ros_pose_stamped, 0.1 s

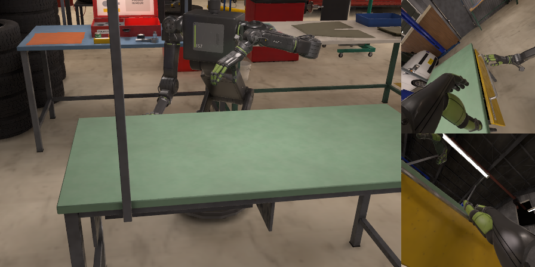R 547 -81 698, 86 50 -12, 10 6 99, 0, tips 65 95 80, 23 80 105, 5 81 107, -13 78 106, -36 112 97. L 423 196 931, 6 -5 -100, -71 70 -8, 88, tips 15 5 124, 21 -98 126, 4 -98 125, -12 -98 121, -28 -99 105. Base. Camera 2133 746 1529, -84 -32 -43, -36 93 1
right_pose: {position: {x: 0.5466, y: -0.0815, z: 0.6978}, orientation: {x: 0.371, y: 0.648, z: 0.575, w: 0.335}}
right_gripper: {position: 0.0000}
right_thumb: {thumb_x: 0.0646, thumb_y: 0.0954, thumb_z: 0.0800}
right_index: {index_x: 0.0233, index_y: 0.0799, index_z: 0.1050}
right_middle: {middle_x: 0.0051, middle_y: 0.0806, middle_z: 0.1071}
right_ring: {ring_x: -0.0134, ring_y: 0.0784, ring_z: 0.1056}
right_little: {little_x: -0.0356, little_y: 0.1122, little_z: 0.0966}
left_pose: {position: {x: 0.4231, y: 0.1960, z: 0.9306}, orientation: {x: -0.384, y: 0.923, z: -0.037, w: 0.017}}
left_gripper: {position: 0.0881}
left_thumb: {thumb_x: 0.0147, thumb_y: 0.0046, thumb_z: 0.1241}
left_index: {index_x: 0.0212, index_y: -0.0985, index_z: 0.1256}
left_middle: {middle_x: 0.0040, middle_y: -0.0984, middle_z: 0.1252}
left_ring: {ring_x: -0.0121, ring_y: -0.0983, ring_z: 0.1213}
left_little: {little_x: -0.0279, little_y: -0.0986, little_z: 0.1054}
base: {forward: 0.0000, left: 0.0000, turn_left: 0.000}

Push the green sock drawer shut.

right_pose: {position: {x: 0.5667, y: -0.0691, z: 0.6966}, orientation: {x: 0.372, y: 0.657, z: 0.568, w: 0.328}}
right_thumb: {thumb_x: 0.0646, thumb_y: 0.0953, thumb_z: 0.0800}
right_index: {index_x: 0.0233, index_y: 0.0805, index_z: 0.1048}
right_middle: {middle_x: 0.0050, middle_y: 0.0837, middle_z: 0.1112}
right_ring: {ring_x: -0.0133, ring_y: 0.0787, ring_z: 0.1057}
right_little: {little_x: -0.0363, little_y: 0.1136, little_z: 0.0945}
left_pose: {position: {x: 0.4238, y: 0.1963, z: 0.9299}, orientation: {x: -0.384, y: 0.923, z: -0.037, w: 0.016}}
left_thumb: {thumb_x: 0.0149, thumb_y: 0.0055, thumb_z: 0.1245}
left_index: {index_x: 0.0214, index_y: -0.0988, index_z: 0.1251}
left_middle: {middle_x: 0.0040, middle_y: -0.0986, middle_z: 0.1252}
left_little: {little_x: -0.0278, little_y: -0.0988, little_z: 0.1057}
base: {forward: -0.0001, left: -0.0001, turn_left: 0.000}
